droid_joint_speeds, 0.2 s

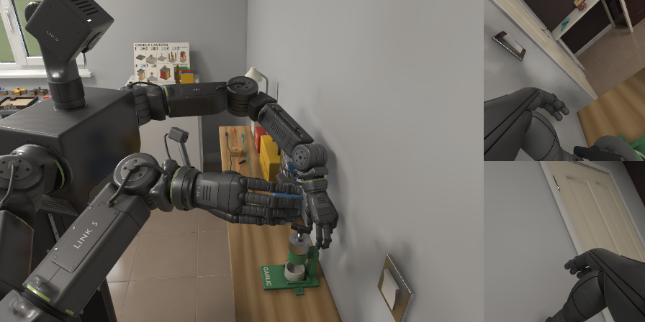R joints 65 59 -47 136 12 -75 129, 541 -181 501, 80 54 -24, 60 -71 38, 81, tips 13 -10 103, 18 89 104, 3 90 105, -11 90 102, -24 88 86. L joints 93 33 -108 78 112 -38 -26, 610 91 186, 2 -1 -100, -49 87 -2, 55, tips 9 -4 104, 20 -72 105, 5 -72 105, -8 -33 56, -18 -33 50. Torso joints 872. Base. Camera 597 -603 791, -22 84 -50, 97 26 1

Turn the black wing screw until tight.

[0.00, 0.00, 0.00, 0.00, 0.00, 0.00, 0.00, 0.00, 0.000, 0.000, 0.000, 0.000, 0.000, 0.000, 0.000, 0.000, 0.000, 0.000, 0.000, 0.000, 0.000, 0.000, 0.000, 0.00, 0.00, 0.00, 0.01, 0.00, 0.00, 0.00, 0.52, 0.009, -0.009, 0.002, 0.000, 0.000, 0.000, 0.000, 0.000, 0.000, 0.000, 0.000, 0.000, 0.000, 0.000, 0.000, 0.000, 0.000, 0.000, 0.00]
